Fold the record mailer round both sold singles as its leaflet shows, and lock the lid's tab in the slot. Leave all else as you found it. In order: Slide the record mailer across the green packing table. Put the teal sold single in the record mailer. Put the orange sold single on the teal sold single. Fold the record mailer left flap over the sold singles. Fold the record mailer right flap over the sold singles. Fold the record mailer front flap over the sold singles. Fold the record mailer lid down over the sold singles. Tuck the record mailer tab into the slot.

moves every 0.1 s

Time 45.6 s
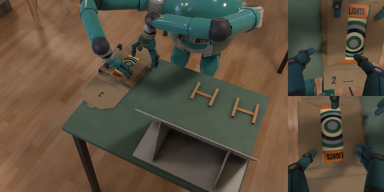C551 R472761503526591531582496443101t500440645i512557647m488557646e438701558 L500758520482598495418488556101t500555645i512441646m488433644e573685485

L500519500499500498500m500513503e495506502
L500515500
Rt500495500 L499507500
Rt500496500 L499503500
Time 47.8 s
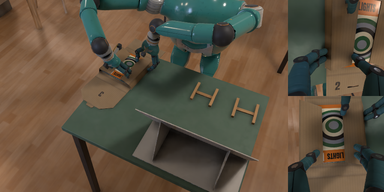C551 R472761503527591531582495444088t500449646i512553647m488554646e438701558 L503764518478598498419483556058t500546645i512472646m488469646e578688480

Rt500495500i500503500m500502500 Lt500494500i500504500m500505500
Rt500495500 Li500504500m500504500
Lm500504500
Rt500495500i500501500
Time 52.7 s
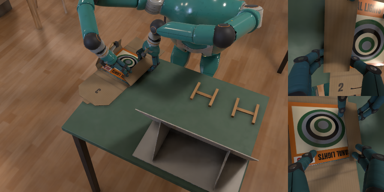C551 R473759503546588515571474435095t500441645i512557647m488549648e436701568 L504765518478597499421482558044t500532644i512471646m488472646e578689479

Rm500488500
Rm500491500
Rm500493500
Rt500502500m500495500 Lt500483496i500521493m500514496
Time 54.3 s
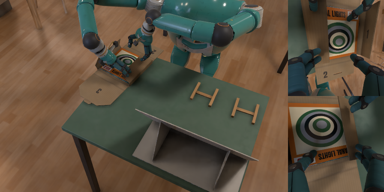C551 R473760503546588515571474435099t500441645i512557647m488558646e436701569 L491750527467593515428464559074t500545646i512454646m488454646e576688481

L485510506509501505500e498516496
L494518502506501504500
Rm500499500 L499521500504500502500
L501521499504500501500m500499501
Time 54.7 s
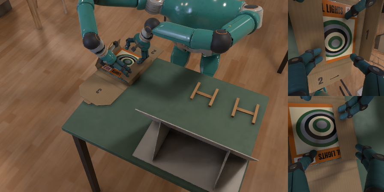C551 R473760503545588515571474435099t500441646i512557647m488559646e436701569 L489756528463590524430456556072t500545646i512456646m488457646e576695479

L501515499
hold
Lm500495501
L499506500i500495501m500493501
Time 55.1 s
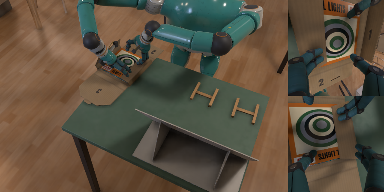C551 R473760503545588515571474435099t500441646i512557647m488558646e436701569 L489758527462589525430455556068t500545646i512459646m488461646e577697478

R500505501 Lm500492501
R498493503 L499507500i500494501m500491501
R495478506499501497500 L499508500m500490501
R490463507498502497500t500500499 Li500493501m500489501
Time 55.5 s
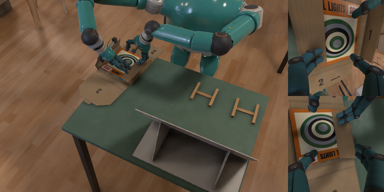C551 R472753505547587514570473434098t500443646i512557647m488558646e436699571 L489758527463589525430455555069t500545646i512459646m488460646e576697478

R485457506t500499499 Li500492501m500488501
R478463511499501498500
R472474517499501497500t500499500 Li500491501m500487501
R471491520498501497500 Lm500486501
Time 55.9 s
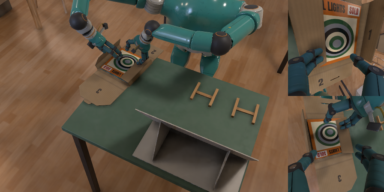C551 R462739511550586511568468434099t500442645i512557647m488558646e436696578 L489757528463589525430455556070t500545646i512458646m488459646e576697478

R474507517498501497500 Li500490501m500485501
R485516509498501497500
R497519500499501498500 Li500490500m500485500
R510517492501500500500 Lm500484500
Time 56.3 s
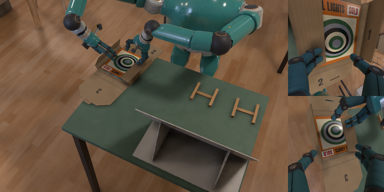C551 R457745514553584508566465433099t500441645i512557647m488558646e436695584 L489757528463589525430455556071t500545646i512457647m488458647e576697478

R519513486502499502500 Li500490500
R523514484504497506500e499503478 Lm500484500
R522518485506495509500e500502473 Li500490500m500483500
R518521489507494511500e500506472 Li500490500
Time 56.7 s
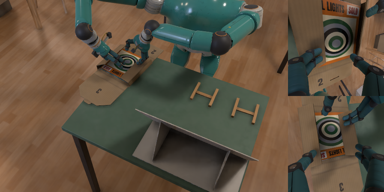C551 R467752508544588517572477435100t500441645i512557647m488558646e436697575 L489757528463589525430455556071t500545646i512457647m488458647e576697478

R513523494508494511500e501508473 Lm500482500
R508522498508494510500
R505519501507495509500 Li500490500m500482499
R502515501504497506500 Lm500481499
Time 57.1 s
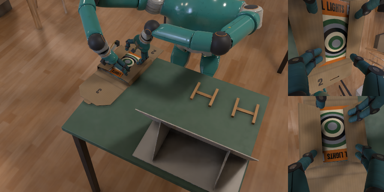C551 R470760508528591530580495440098t500442646i512557647m488558646e437700564 L488757528463589525430455555071t500545646i512456647m488458647e576697478

R500511501 Li500489500
Lm500481499
Lm500481499
Rm500499501
Rt500499500 Lm500480499
L502509498
R499506501m500498501 L507500500505499501500
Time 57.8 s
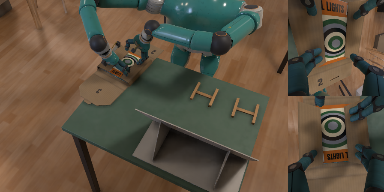C551 R470761508527591530580496440098t500442645i512557647m488558646e437700563 L488757528462589525430455556072t500545646i512456647m488457647e576697478

Rt500498500 L513487504510497503500
L526481511512496504500
L536481518513496504500i500503500
R499507501 L542488522513496504500i500508500m500510501
